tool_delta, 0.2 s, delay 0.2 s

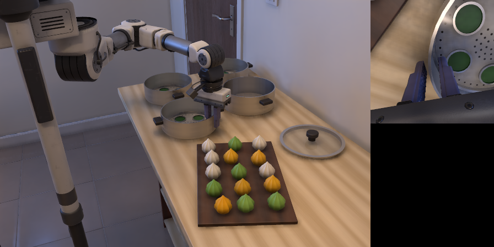R 54 603 1088, 0 100 -1, -82 0 58, 19. Base. Camera 644, -3 48 87, 100 6 0

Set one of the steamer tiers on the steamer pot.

R500500501500500500481 B500500500
